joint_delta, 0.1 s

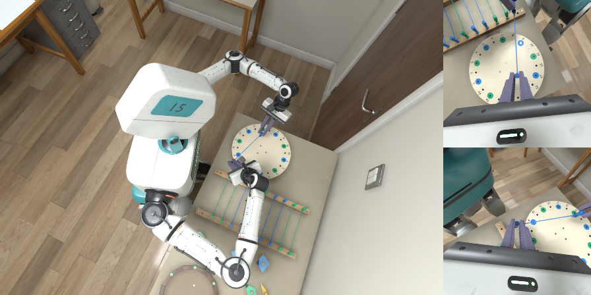R joints 93 31 -94 113 -60 60 130, 294 43 113, -35 51 -79, 83 56 -1, 12. L joints 75 53 -64 96 106 -101 -78, 424 218 113, -22 -33 -92, -83 55 0, 12. Torso joints 295. Base. Camera 235 -307 1184, 0 36 -93, 99 11 5

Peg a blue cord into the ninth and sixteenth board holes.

R498420493429480474532488 L505495501402476479430488 B500500500
